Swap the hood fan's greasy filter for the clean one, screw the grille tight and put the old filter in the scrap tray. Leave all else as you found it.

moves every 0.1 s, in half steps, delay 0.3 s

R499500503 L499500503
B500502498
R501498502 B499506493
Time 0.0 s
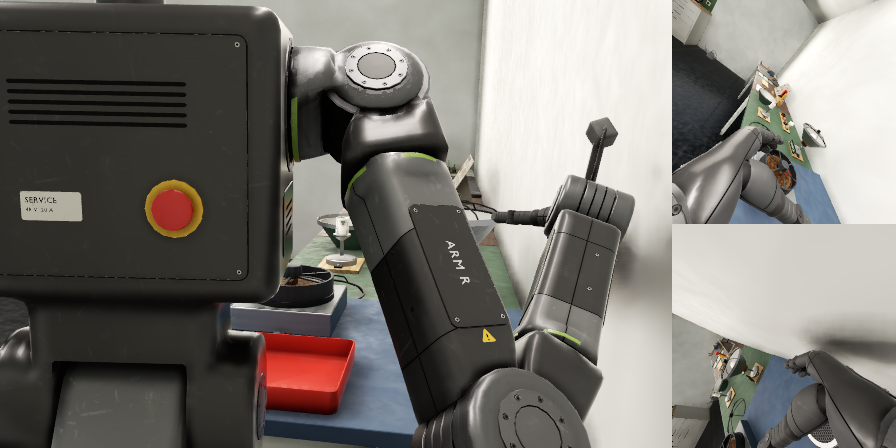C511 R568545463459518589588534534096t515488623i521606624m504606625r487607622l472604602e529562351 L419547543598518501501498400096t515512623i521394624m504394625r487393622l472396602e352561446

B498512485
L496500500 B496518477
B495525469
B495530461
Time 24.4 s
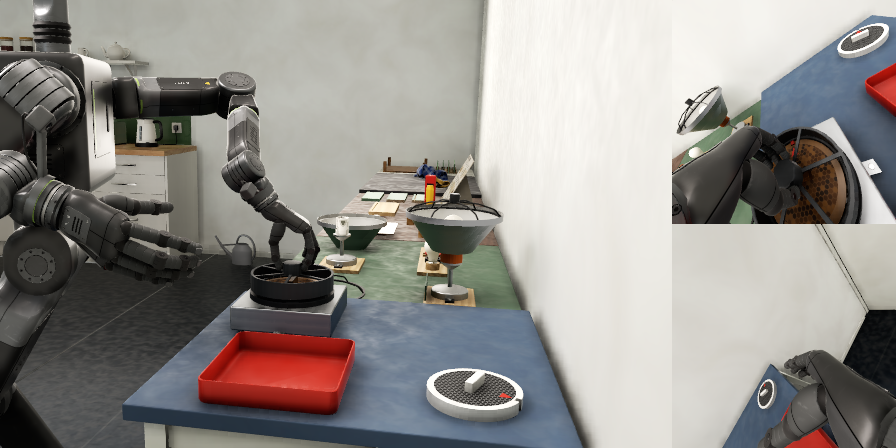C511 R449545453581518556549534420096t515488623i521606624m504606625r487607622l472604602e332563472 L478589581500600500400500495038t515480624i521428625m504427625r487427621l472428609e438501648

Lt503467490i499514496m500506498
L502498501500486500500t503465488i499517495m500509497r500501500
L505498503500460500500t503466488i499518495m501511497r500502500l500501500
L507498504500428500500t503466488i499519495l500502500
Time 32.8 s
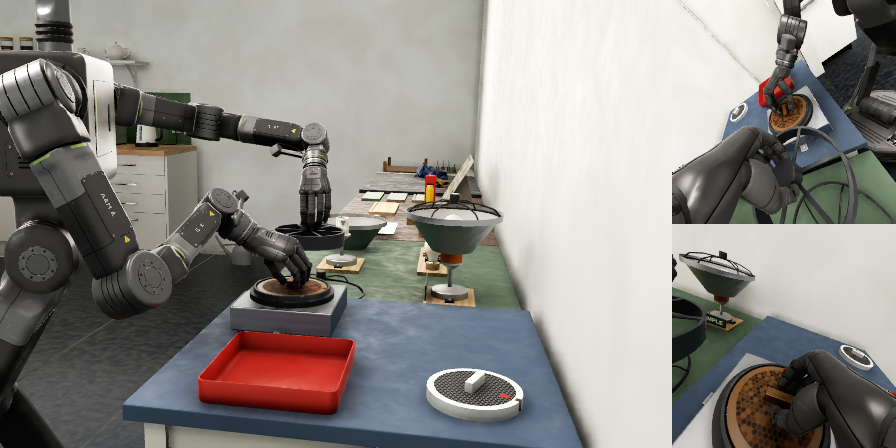C511 R478597582526592530595480476027t515526624i521568625m504569625r488569622l472571609e418578499 L484577639500600500499500600034t515478625i521429625m504428625r487435621l472433609e413518677

Ri500495500m500495500r500495500l500495500
Rt499503500i500495500m500495500r500495500l500495500
Ri500495500m500495500r500495500l500495500
Rt499503500i500495500m500495500r500494500l500495500
Rt500503500i500495500m500495500r500494500l500495500
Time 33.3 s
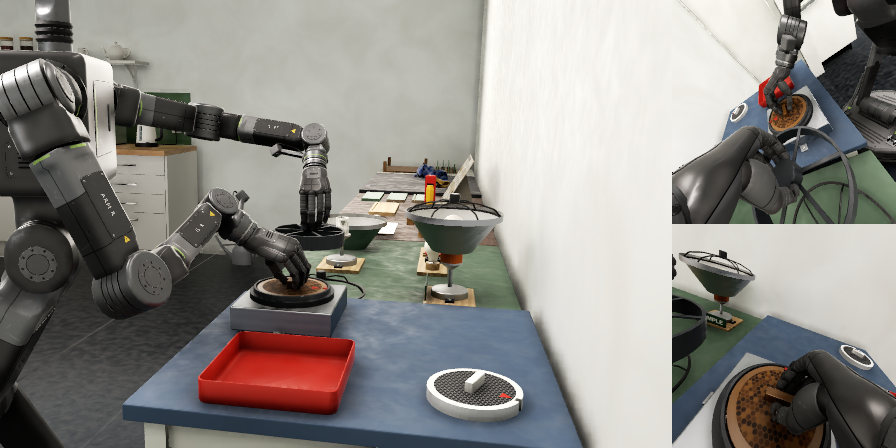C511 R478597582526592530595481476018t516530624i521563625m504564625r488564622l472566609e418578499 L484577639500600500499500600034t515478625i521429625m504428625r487435621l472433609e413518677

Rt500498500m500495500r500494499l500495500
Rt500502499i500498499m500499499r500493499l500495500
Rt501509498i500496498m500499499r500495500
Rt501516496i500494498m500499499r500498500
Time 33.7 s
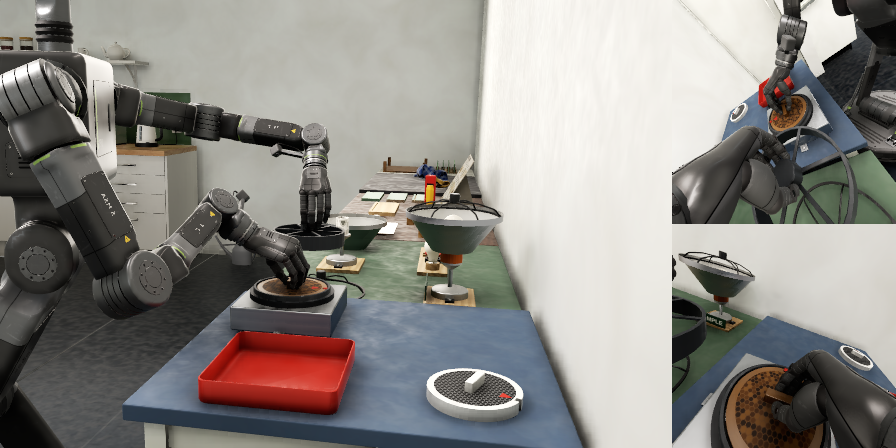C511 R478597582527592530595480476012t515531624i521558626m504559626r488560622l472560609e419578499 L484577638500600500499500600034t515478625i521429625m504428625r487435621l472433609e413518677

Ri499494498m500498499r500498499
Rt501516495i499492497m500496498r500497499l501499500
Rl501498500
hold
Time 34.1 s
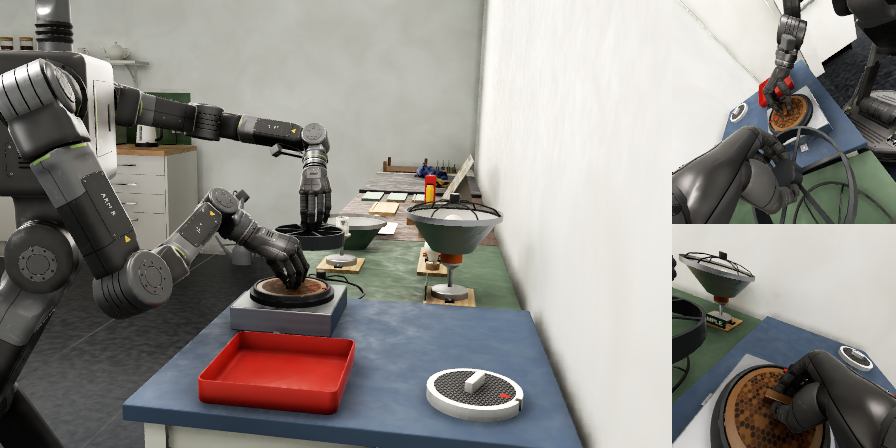C511 R478596582527592530595480477010t515531624i521557625m504557625r487557623l472555609e419578499 L484577638500600500499500600034t515478625i521429625m504428625r487435621l472433609e413518677

R497502497l500499500
Rr501496499
R497500497
R497486497e509496502
R497466497502502501500e514494506
R498444492502506499500
R498434480500510500500
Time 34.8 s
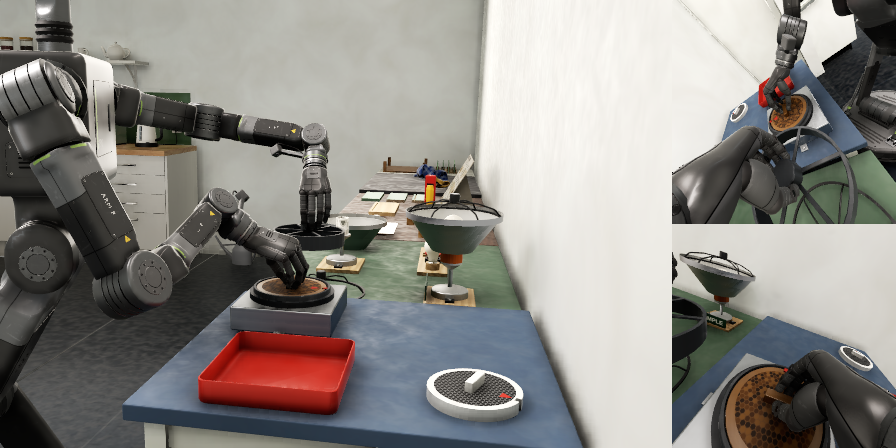C511 R478596582526592530595480477009t515533624i521557625m504557625r488558623l473553609e419578499 L484577638500600500499500600034t515478625i521429625m504428625r487435621l472433609e413518677

R499446446499516502500
R501460415499522502500t500514496i500492498m500497499r500498499e499498467 Lt500480495i500511498
R500480390499526502500t500515495i500492497e490502444
R500492384498526501500e482502437
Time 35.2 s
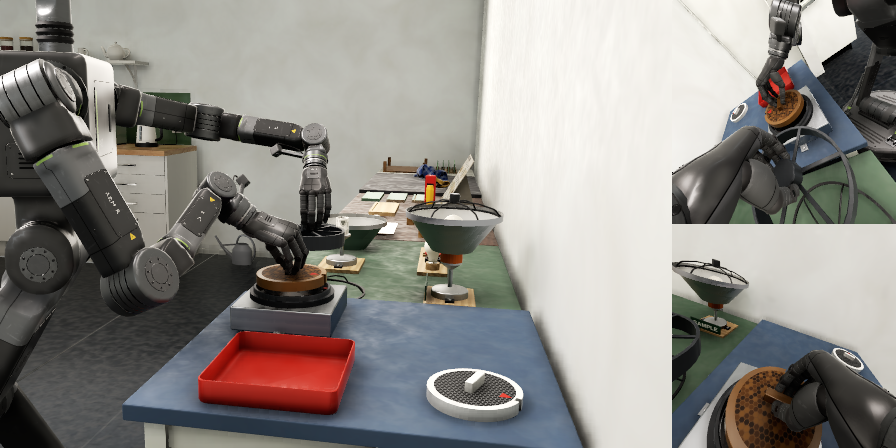C511 R478587579527592529594481472009t515532624i521557625m504557625r488556622l473553609e421577501 L484577639500600500499500600034t515478625i521429625m504428625r487435621l472433609e413518677

R500500382498526501500i499491497e476502432
R498500384498528501500e475498432
R499500386500528500500e473496433
R501502385500526500500e470492432
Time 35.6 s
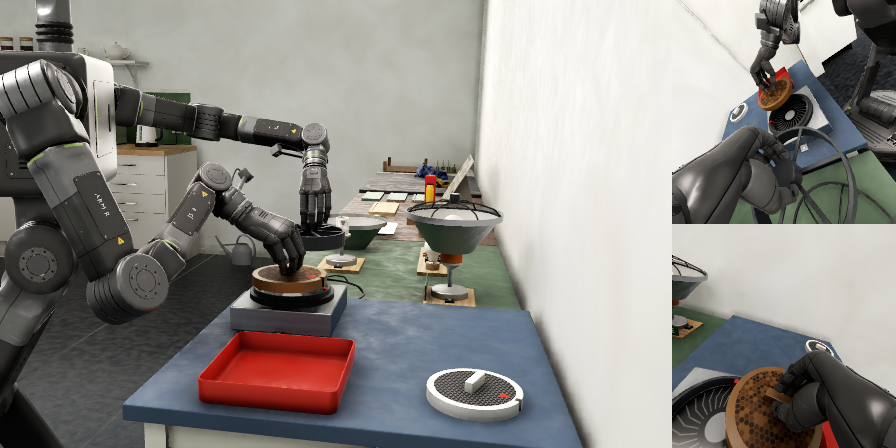C511 R478584558530592523588482457009t515532624i521557625m504557625r488556622l473553609e419577491 L484577638500600500499500600034t514478625i522430625m504428625r487435621l472433609e413518677

R500502384499526498500e469490428 Lt502481495
R500502384498526499500e468486430
R500504382499528498500e464482431
R501506385499526498500e461478434
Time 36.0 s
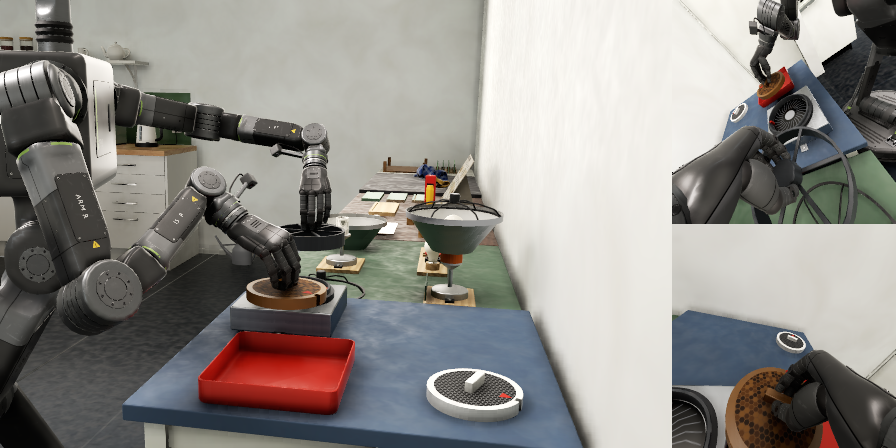C511 R479584535534593517579482442009t515533624i521557626m504557625r488556622l473553609e413576477 L484577639500600500499500600034t514478625i522430625m504428625r487435621l472433609e413518677

R499516394499524498500e460478439
R499526409499522498500e461482449
R499534438499518498500e468490469
R498530470499512498500
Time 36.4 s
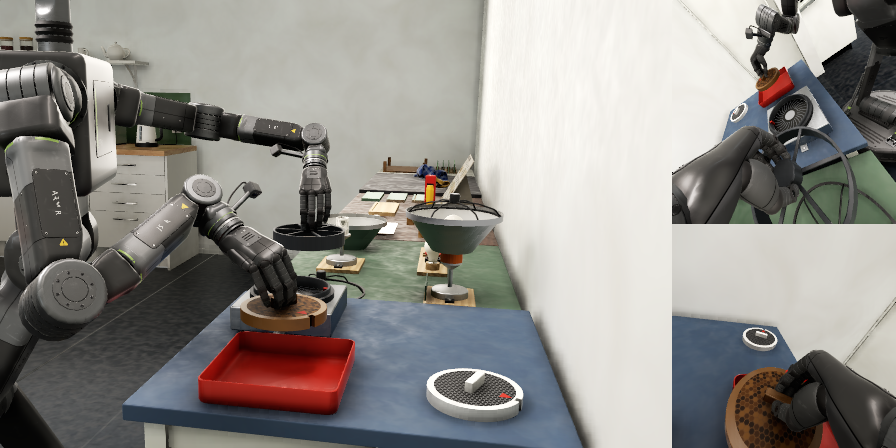C511 R479586512538592510567481428009t515533624i521557626m504557625r488556622l473553609e406573463 L484577638500600500499500600034t515478624i522429625m504428625r487435621l472433609e413518677

R497518490
R498506499
R498498499500502500500
R498498499
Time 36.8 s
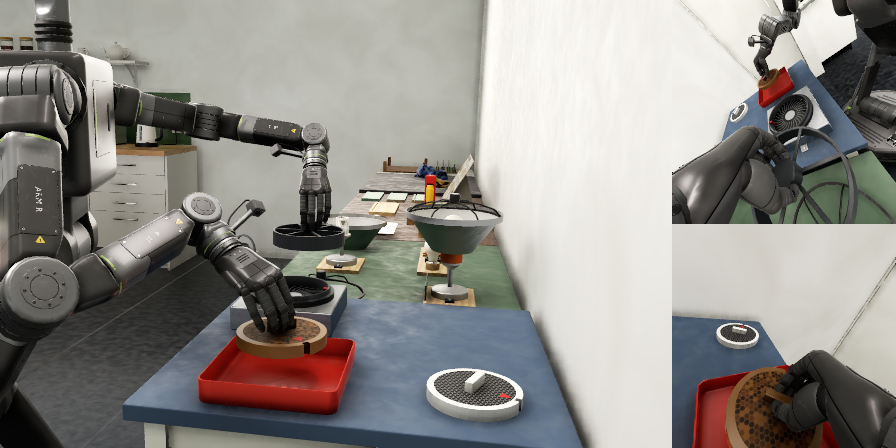C511 R479592501539592506559480421009t515533624i521557626m504557625r488556622l473553609e399570456 L484577638500600500499500600034t515478624i522429625m504428625r487435621l472433609e413518677

hold
R498504501
R498516501
R498534501
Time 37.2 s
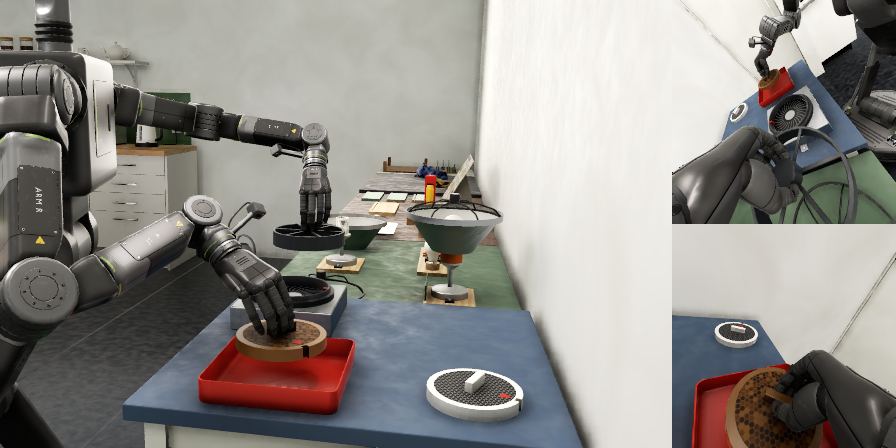C511 R479593501539592506558480421009t515533624i521557626m504557625r488556622l473553609e399571456 L484577638500600500499500600034t515478624i522429625m504428625r487435621l472433609e413518677

R498548499 Lt503481495i499511497
R498550499
R498542499t499515495m501497499e492504500
R498532501e496502499
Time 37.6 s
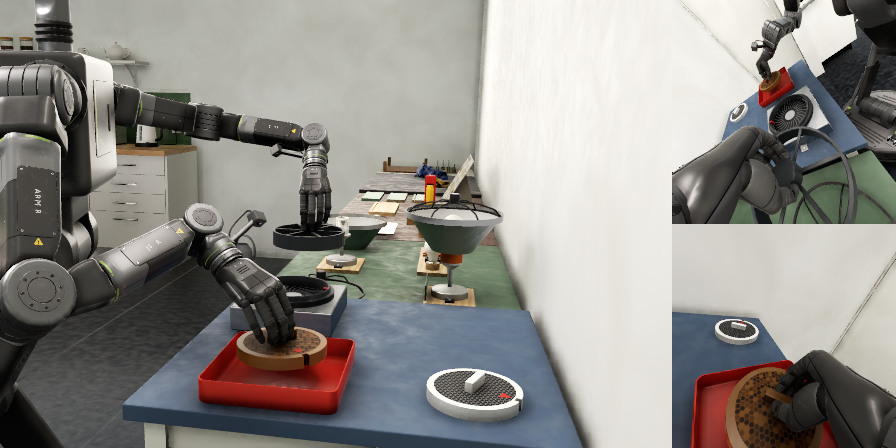C511 R479598501539592506558480421009t515533624i521557626m504557625r488556622l473553609e398571457 L484577638500600500499500600034t515478624i522429625m504428625r487435621l472433609e413518677

R498524501
R498516501t499508498i500495498m500498499r500499500
Rt501500500i500501500m499500500r500499500
R498500499t500499500m499501500r500501500l500501500
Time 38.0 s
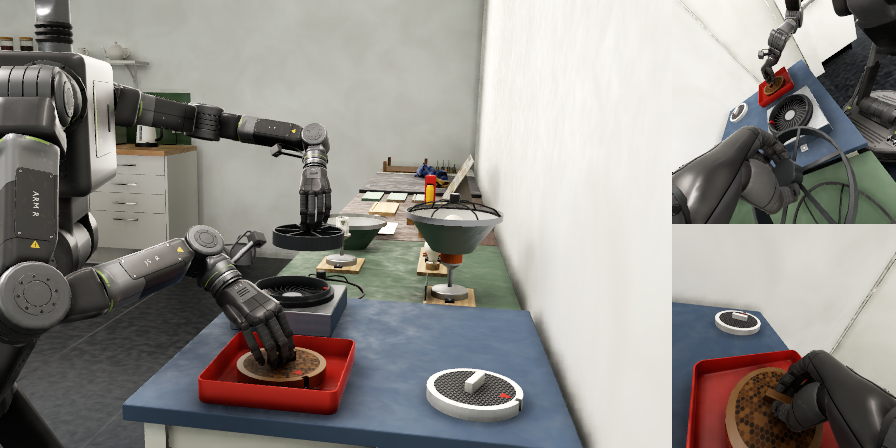C511 R479606501539592506558480421009t515533624i521557626m504557625r488556622l473553609e395572457 L484577638500600500499500600034t517478624i522429625m504428625r487435621l472433609e413518677

Rt500499500i500502500m500502500r500502500l500502500 Lt500481495m500508497
Rt500498500i500502500m500503500r500503500l500503500
Rt500497500i500503500m500503500r500504500l500504500
Rt500492500i500509500m500509500r500514500l499511500
Rt500495500r500514500l500511500
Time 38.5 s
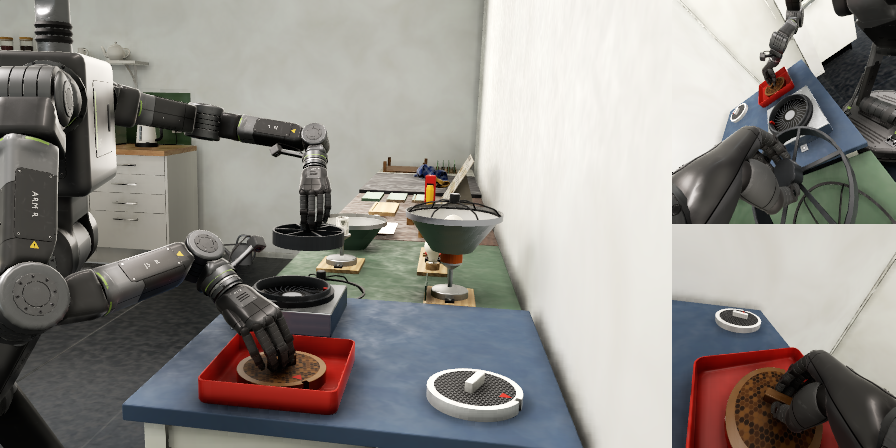C511 R479608501539592506558480421013t515531624i521559626m503558625r488557622l473554609e395573458 L484577638500600500499500600034t517478624i522429625m504428625r487435621l472433609e413518677

Rt499495500r500507499
Rt499497500l501507500
Rr500498500l500505500
hold
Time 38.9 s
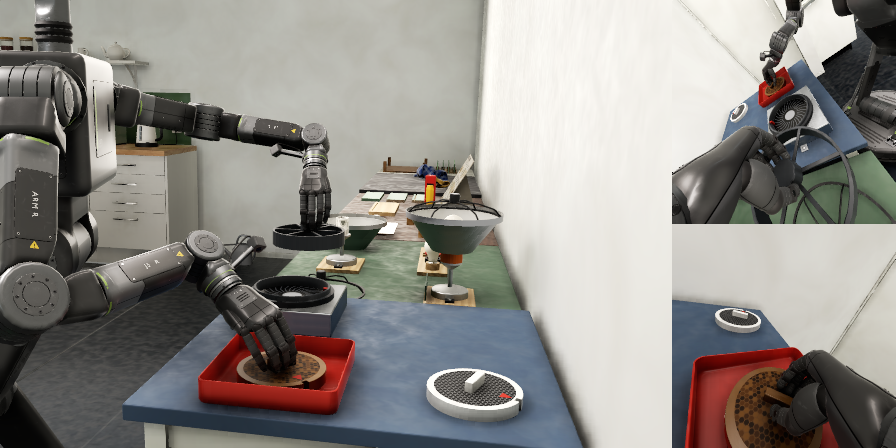C511 R479608501539592506558480421025t516526624i521567626m504566625r488569622l472564609e395573458 L484577638500600500499500600034t516478624i521429625m504428625r487435621l472433609e413518677

Rr500499500
hold
Rt499498501
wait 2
R499484498
R501464498
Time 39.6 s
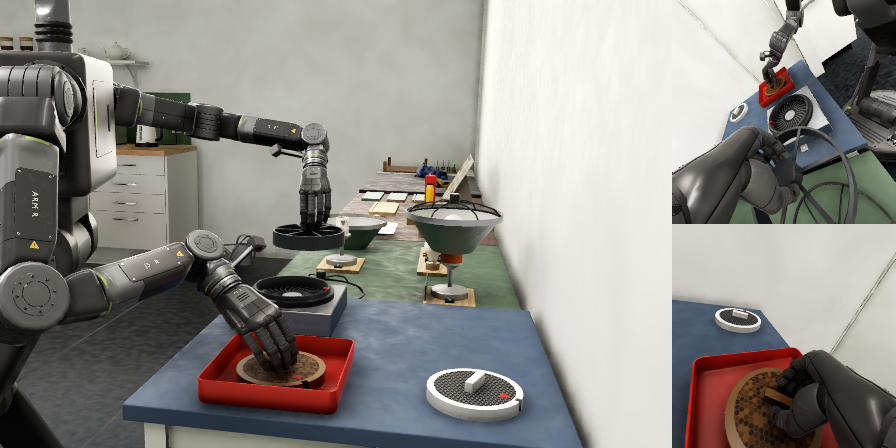C511 R479608501539592506558480421028t515525624i521569626m504568625r488569621l472571609e395573458 L484577638500600500499500600034t516478624i521429625m504428625r487435621l472433609e413518677

R513434496499496498500t499500500
R527422494499494498500t500502500e536482488
R557432488500492500500e551478490
R586454482500492500500e559480496
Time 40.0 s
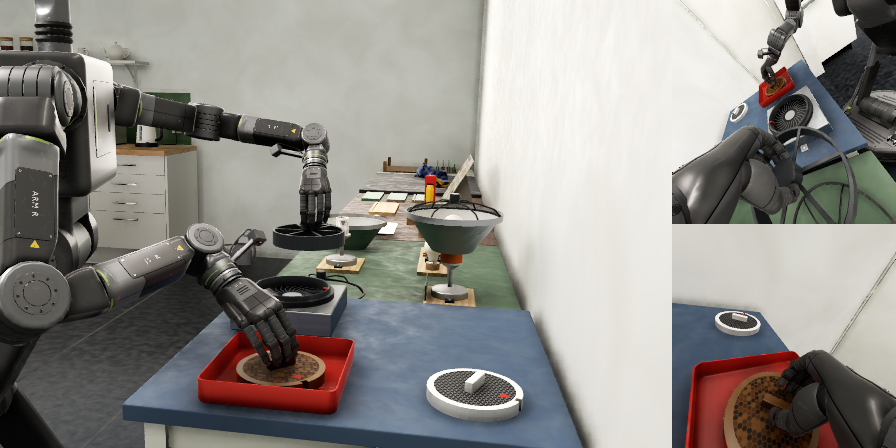C511 R480604501539592506558480421030t515523625i521569626m504568625r488569621l472571609e395572457 L484577638500600500499500600034t516478624i521429625m504428625r487435621l472433609e413518677

R604480477500490500500e559482504
R608492478500490500500e556484507 Lt499481495
R608498478500490500500e555482511
R608498478502492499500e557482517
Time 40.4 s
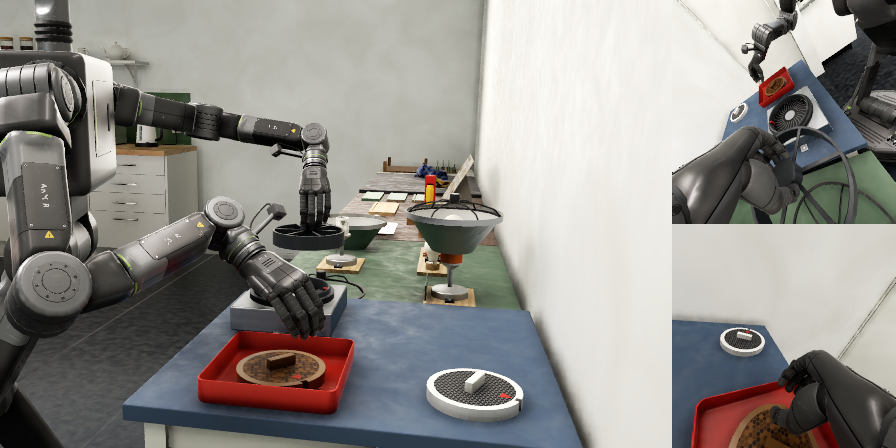C511 R493592499539592508562480424028t515525625i521569626m504568625r488569621l472571609e404569456 L484577638500600500499500600034t516478624i521429625m504428625r487435621l472433609e413518677

R606498478502492499500e557482519
R608498478502492499500e559480525
R608500478499490498500e562478528
R610500477499490498500e563474532
